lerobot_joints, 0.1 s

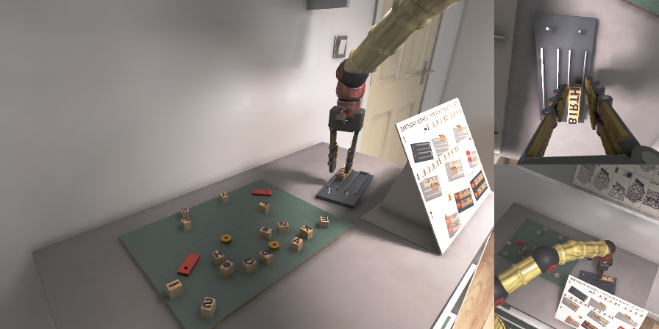R joints 39 50 19 56 0 53 39, 623 -484 70, 0 -1 -100, 98 21 0, 31. Torso joints 244. Base. Camera 307 345 445, 59 -70 -40, -77 -64 -1
{"j1.pos": 39.1, "j2.pos": 50.3, "j3.pos": 18.9, "j4.pos": 56.4, "j5.pos": -0.4, "j6.pos": 53.5, "j7.pos": 38.7, "grip.pos": 23, "t1.pos": 244.4, "forward.pos": 0.0, "left.pos": 0.0, "turn_left.pos": 0.0}

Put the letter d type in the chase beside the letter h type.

{"j1.pos": 37.0, "j2.pos": 46.5, "j3.pos": 21.0, "j4.pos": 60.6, "j5.pos": -0.6, "j6.pos": 51.5, "j7.pos": 23.2, "grip.pos": 23, "t1.pos": 244.3, "forward.pos": 0.2, "left.pos": 0.0, "turn_left.pos": 0.0}
